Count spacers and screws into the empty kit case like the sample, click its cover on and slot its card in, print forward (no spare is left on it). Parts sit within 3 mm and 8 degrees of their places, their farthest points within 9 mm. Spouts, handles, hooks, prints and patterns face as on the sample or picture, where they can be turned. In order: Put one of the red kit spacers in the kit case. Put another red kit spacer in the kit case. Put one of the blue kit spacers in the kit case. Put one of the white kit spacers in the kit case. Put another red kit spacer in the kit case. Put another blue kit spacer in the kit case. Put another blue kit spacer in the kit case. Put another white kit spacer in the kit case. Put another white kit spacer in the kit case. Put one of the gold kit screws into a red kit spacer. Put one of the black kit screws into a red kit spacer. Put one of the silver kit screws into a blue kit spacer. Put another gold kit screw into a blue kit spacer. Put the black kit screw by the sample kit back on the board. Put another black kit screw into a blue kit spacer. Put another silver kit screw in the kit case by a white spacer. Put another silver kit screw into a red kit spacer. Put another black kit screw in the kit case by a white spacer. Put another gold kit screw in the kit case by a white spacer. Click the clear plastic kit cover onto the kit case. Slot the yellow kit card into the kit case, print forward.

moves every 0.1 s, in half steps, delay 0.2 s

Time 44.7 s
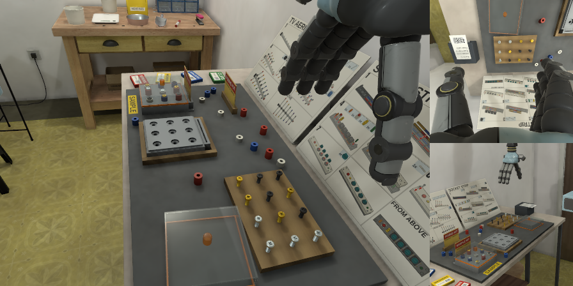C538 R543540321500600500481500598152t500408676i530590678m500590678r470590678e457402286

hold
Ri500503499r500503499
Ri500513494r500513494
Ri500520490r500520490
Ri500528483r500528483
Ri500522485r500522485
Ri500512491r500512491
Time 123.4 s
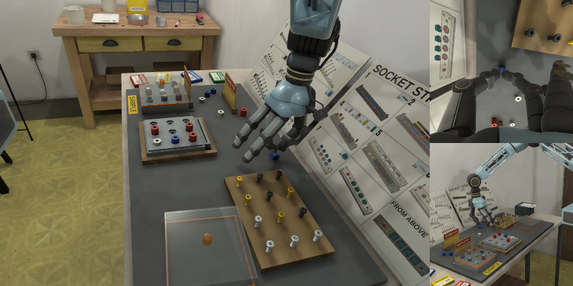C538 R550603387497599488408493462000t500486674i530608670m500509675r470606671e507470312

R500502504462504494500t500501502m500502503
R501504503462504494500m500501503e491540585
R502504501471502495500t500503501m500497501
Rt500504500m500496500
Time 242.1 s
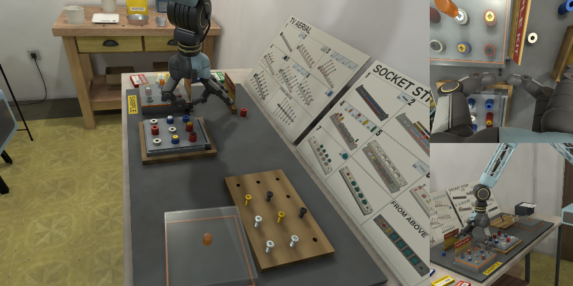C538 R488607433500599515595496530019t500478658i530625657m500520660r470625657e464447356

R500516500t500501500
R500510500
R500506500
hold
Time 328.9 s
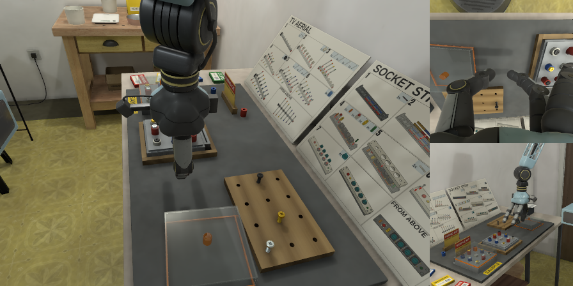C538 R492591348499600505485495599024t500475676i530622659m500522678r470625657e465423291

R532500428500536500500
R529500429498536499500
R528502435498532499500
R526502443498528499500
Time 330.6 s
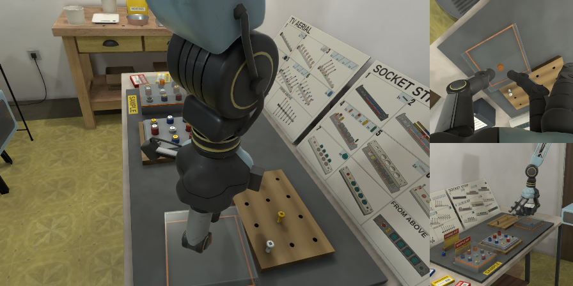C538 R506594316502600505533495594024t500475676i530622659m500522678r470625657e464423278

R500516500
R498514499t500501500i500502498m500499500
R500510500t500504500m500496500
R500506500
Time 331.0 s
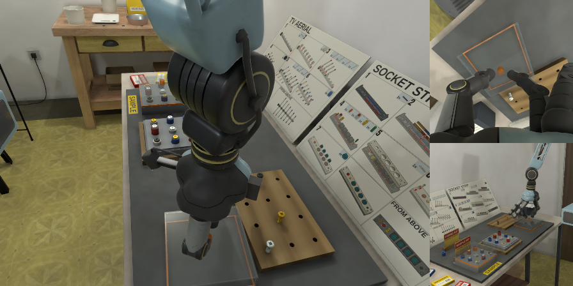C538 R506598316502600505533495594024t500475676i530622659m500522678r470625657e467425280

Rt500504500m500496500
Rt500504500m500495500
Rt500504500
Rt500504500m500495500
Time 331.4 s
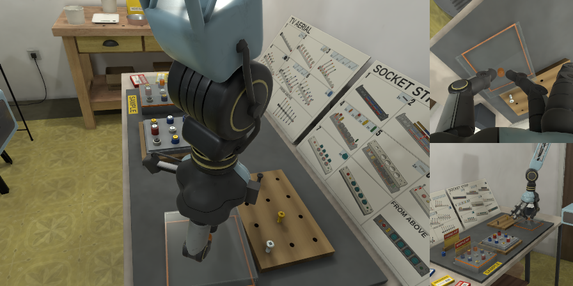C538 R506599316502600505533495594016t500479676i530621660m500518678r470625657e468426280

Rt500501500m500497499
Rt500505498i500501499m500491496r500496504
Rt500509496i500497503m500484493r500493506
Rt500511496i500493506m500483493r500493506
R500498500t500511496i500492506m500483493r500492506
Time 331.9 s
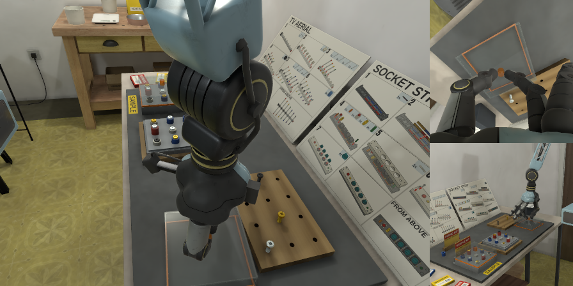C538 R506599316502600505533495594011t500481676i530621661m500515678r470623659e468426280

R500486500i500492506r500492506
R499472502i500493505r500492506
R497448505i500493504r500492505
R495428513r500492505
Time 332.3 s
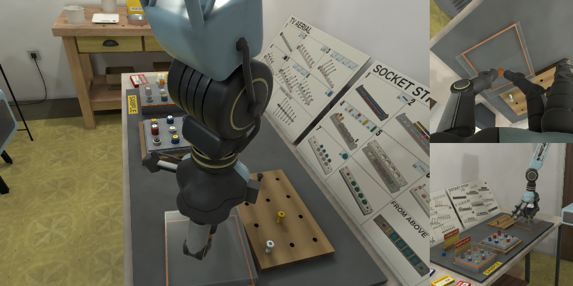C538 R506598316502600504533495594010t500482675i530612667m500515677r470613666e465424279

R488422537500498500500i500496502r500493504
R481432561500496500500i500494503r500493504e447474509
R476458583501496503500i500493504r500494503e474486522
R472482592501496503500e497496537
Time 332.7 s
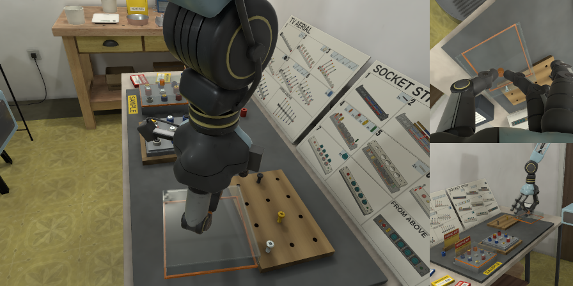C538 R504583322502600504532495595010t500482675i530605671m500515677r470604672e451417279

R471496599i500495502r500496502e511502545
R468500599500498500500r500496502e513506546
R467500598502496501500e514508547
R468500599i500498501r500497501e514508547
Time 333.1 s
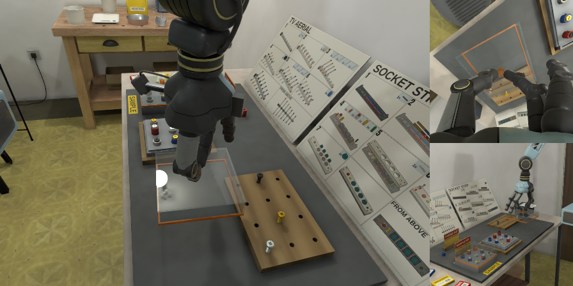C538 R498579342501600504530496595010t500482675i530597675m500515677r470599675e452417289

R471498599503498499500e515510550
R469498598500496500500e515512550
R468498597500496500500
R469500598
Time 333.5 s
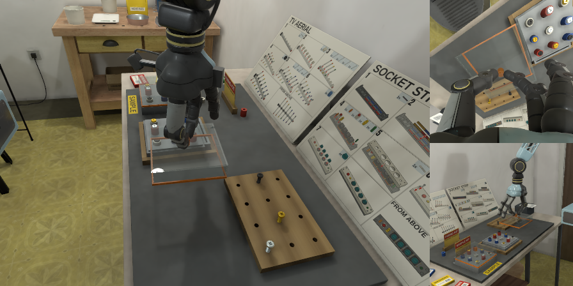C538 R491579364501600504527496596010t500482675i530595676m500515677r470595676e455419300

R470500596503498499500
R472504590502496501500
R475512576
R480522560
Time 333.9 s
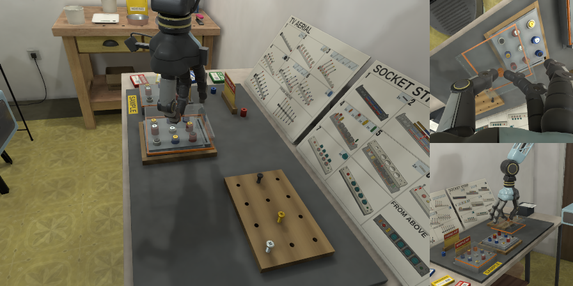C538 R484579385501600504525496597010t500482675i530595676m500515677r470595676e458423313

R486528540503498499500
R492530526
R497526514
R497522505
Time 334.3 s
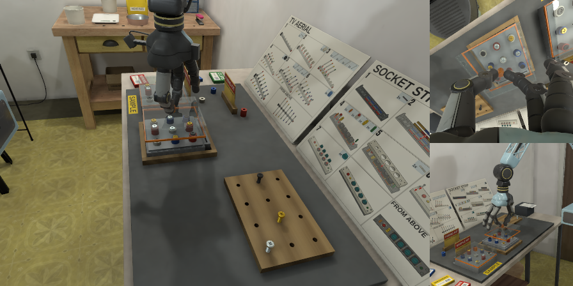C538 R480584397501600504524495597010t500482675i530595676m500515678r470595676e462427322

R497514501
R501508498
hold
hold
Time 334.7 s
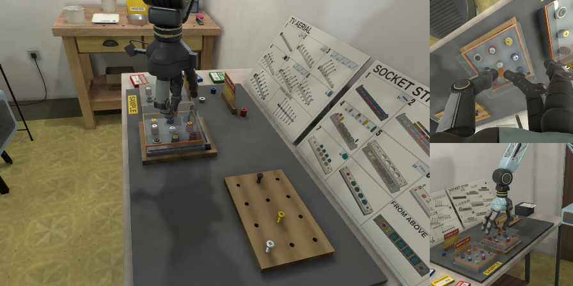C538 R480589398501600505524495597010t500482675i530595676m500515677r470595676e464429325

hold
hold
R500506500500498500500
R500510500
R500512500500498500500
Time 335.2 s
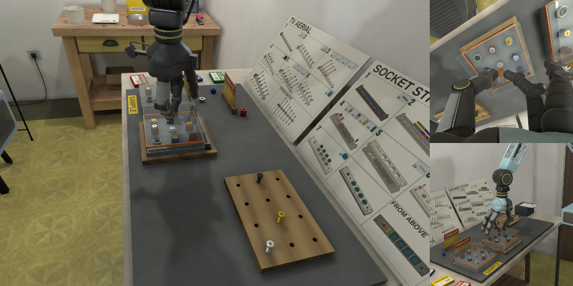C538 R480589398501600505523495597010t500482675i530595676m500515677r470595676e464429325

R500508500
R500506500
R500504500
hold
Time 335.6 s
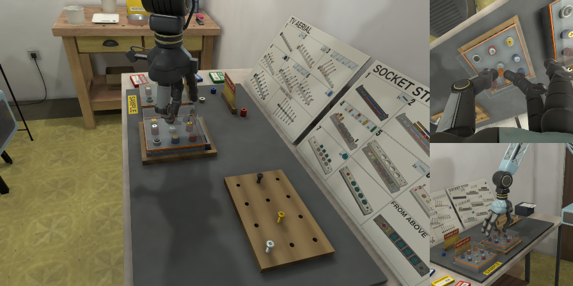C538 R480592398501600505522495597010t500482675i530595676m500515677r470595676e465431326

hold
hold
R500502500
R500506500
R500512500
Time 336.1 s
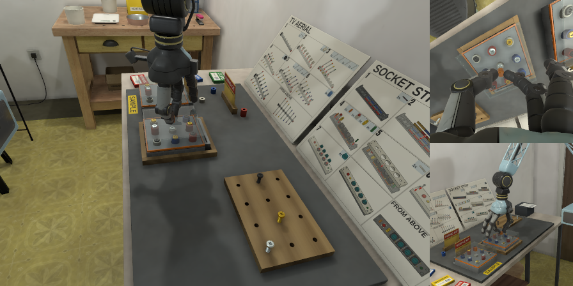C538 R480592398501600505522495597010t500482675i530595676m500515677r470595676e465431326

R500518500
R500522500
R501526498
R501528498
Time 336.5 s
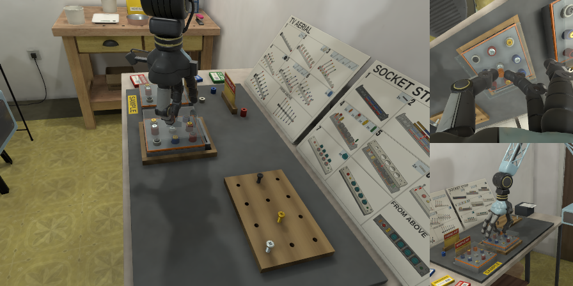C538 R480593398501600505522494597010t500482675i530595676m500515677r470595676e466431327

R500530500
R500532500
hold
hold
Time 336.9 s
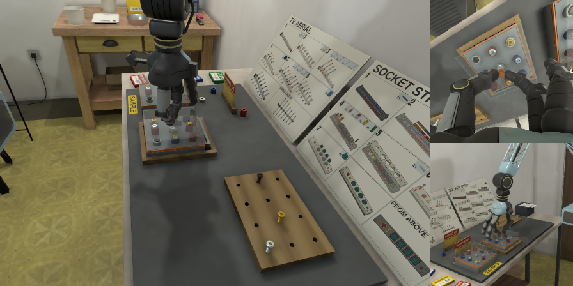C538 R480594398501600505522495597010t500483674i530595676m500516677r470595676e466432328

R501526503t500507499i500499500m500484495r500499500
R501518503t500505500m500488497
R502510501t500503500m500490498e510506499
R500502500t500503500i500502499m500492498r500502499
R500498500t500502500i500505498m500494499r500505498
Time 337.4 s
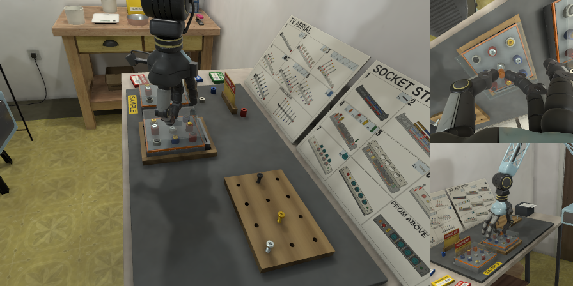C538 R480593398501600505522495597010t500482674i530594676m500516677r470594676e466432327

R500494500i500508496m500495499r500508496
R500492500t500502500i500510495r500510495
R500490500i500510495m500496499r500510495
Ri500509495r500509495
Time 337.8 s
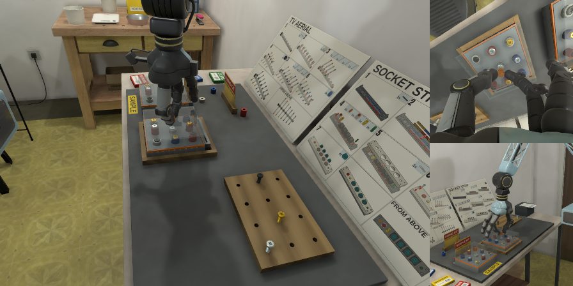C538 R480592398501600505522495597012t500481676i530601673m500516678r470601673e466431326

Ri500507496r500507496
Ri500506496r500506496
Ri500505497r500505497
Ri500504497r500504497
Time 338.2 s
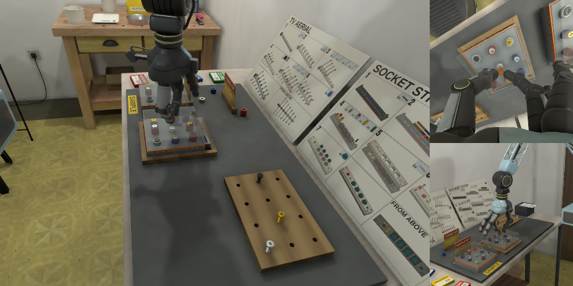C538 R480591399501600505522495597010t500482675i530611668m500515678r470611668e465431326

Rr500503498
Rt500503499
R500504500i500499501m500496498r500499501
R500506500i500497502r500496503
R500506500t500503499i500495503
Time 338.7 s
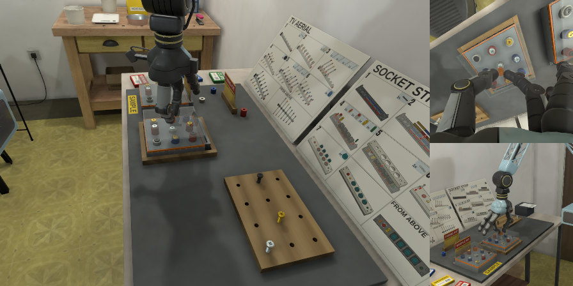C538 R480592398501600505522495597009t500482675i530615665m500514678r470615665e466431326

R500508500m500496499r500497502
Ri500497502r500498501
Rr500498501
R500508500r500497501
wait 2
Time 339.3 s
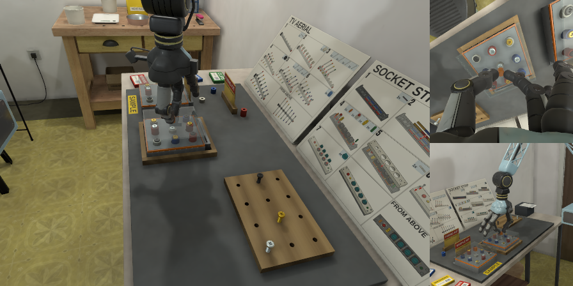C538 R480592398501600505522495597009t500483675i530609669m500515677r470608669e466431326

R500506500
R500504500
R500502500
hold
R500502500
R500500500
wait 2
R500500500t500504499i500499501m500495498r500500501
R500498500i500497502m500494498r500498502
R500496500i500496502r500497502
R500494500r500496502
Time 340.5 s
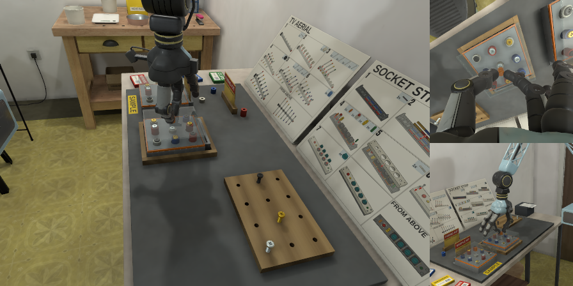C538 R480591398501600505522495597009t500483675i530608670m500514678r470608669e465431326

Ri500497501r500497502
R501498498t500503499i500498501r500498501
Rt500503499m500498500
hold
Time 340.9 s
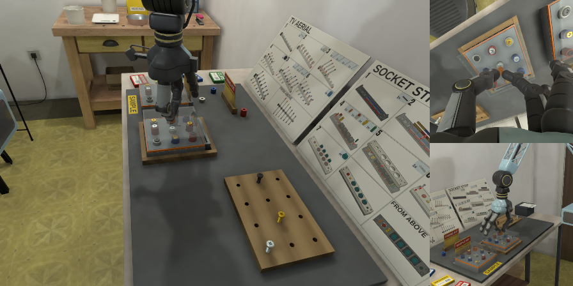C538 R480591398501600505522495597001t500486674i530603672m500510676r470603672e465430325

Rt500501500m500497499
Rt500501500m500496499
hold
Rt500498501i500505497m500500499r500505497
Rt500494501i500513491m500506501r500514491
Rt500491501i500516489m500510501r500519487
Rt500492501i500514490m500510502r500517488
hold
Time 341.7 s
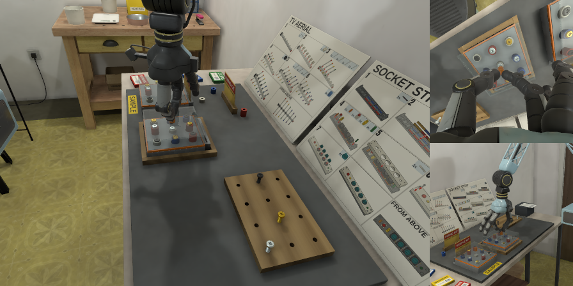C538 R480591398501600505522495597008t500483675i530613665m500514677r470615665e465430325

Ri500506496
Ri500505497m500501500
hold
R500502500
hold
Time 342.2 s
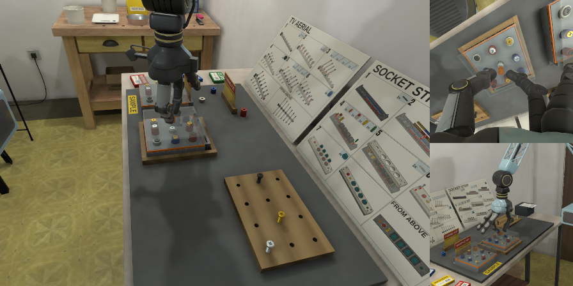C538 R480591398501600505522495597019t500478676i530624657m500520678r470623658e465430325

R500504500
R500506500
R500506500
R500506500
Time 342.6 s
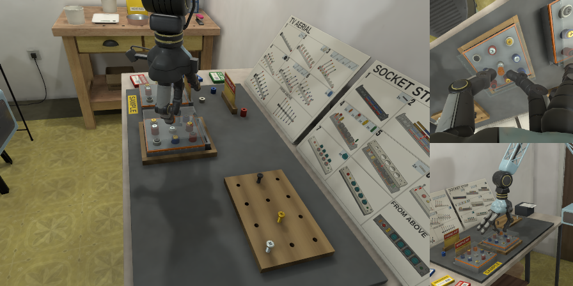C538 R480592398501600505522495597019t500478676i530625657m500520678r470623658e465431326

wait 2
Rt500502500m500498500
Rt500505500m500495500
hold
Rt500505500m500495500
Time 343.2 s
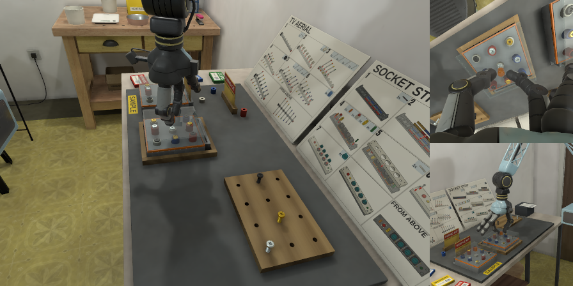C538 R480592398501600505522495597018t500478676i530625657m500519678r470623658e466431326

Rt500501500m500499500
Rt500503499i500498502m500495498r500500499
Rt500504498i500493506m500492497r500496504
Ri500493506r500493506
Rt500506498i500492506m500492497r500493505
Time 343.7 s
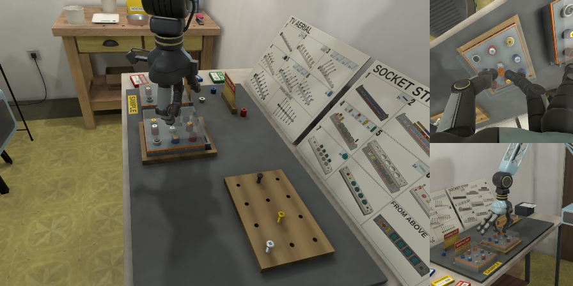C538 R480592398501600505522495597012t500481676i530624658m500516678r470622660e466431326

Ri500492506r500494505
Ri500492506r500495503
Ri500492505r500494504
Rt500505498i500492505
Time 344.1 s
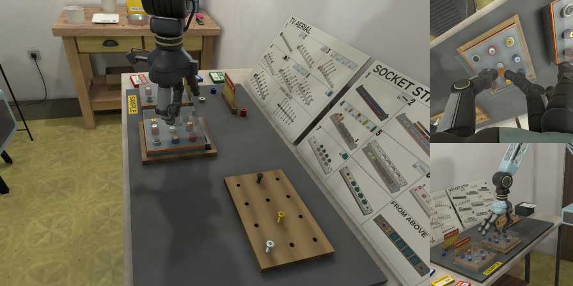C538 R480592398501600505522495597011t500482676i530614665m500516678r470614666e466431326

Ri500493504r500494504
Ri500492504r500495503
hold
hold
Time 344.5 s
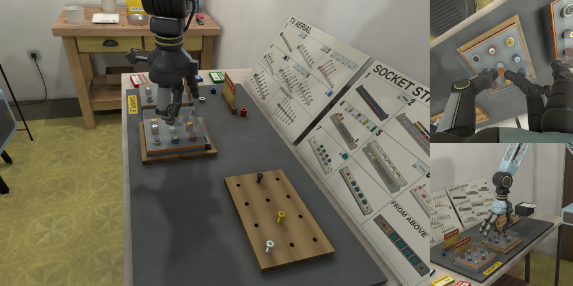C538 R480592398501600505522495597011t500482676i530605671m500516678r470607670e466431326

R498498499r500497501
R498496499
R500494500r500497501
R500494500
R500494500
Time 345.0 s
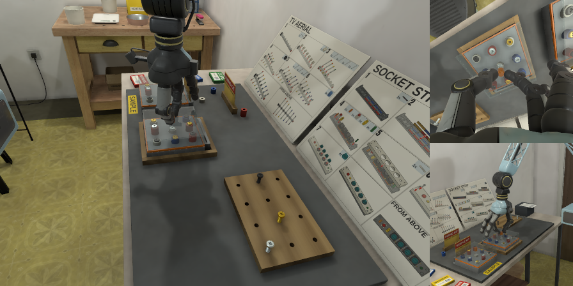C538 R480592398501600505522495597011t500482676i530600673m500516678r470602673e466431326

hold
Rr500499501
Rm500496499
hold
